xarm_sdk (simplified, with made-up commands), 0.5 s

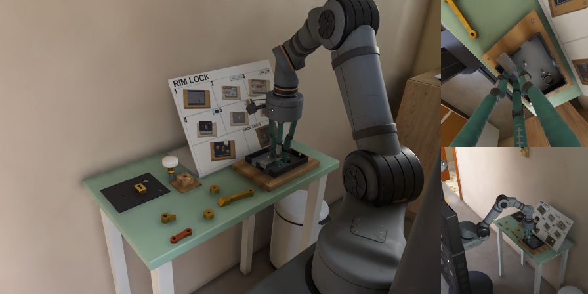R 472 -284 60, 0 0 -100, 100 8 0, 25. Base. Camera -94 402 558, 68 -56 -47, -63 -78 1
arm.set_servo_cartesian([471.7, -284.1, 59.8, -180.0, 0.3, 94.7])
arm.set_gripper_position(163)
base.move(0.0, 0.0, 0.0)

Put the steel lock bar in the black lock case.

arm.set_servo_cartesian([472.6, -283.8, 58.5, -180.3, -0.1, 94.8])
arm.set_gripper_position(92)
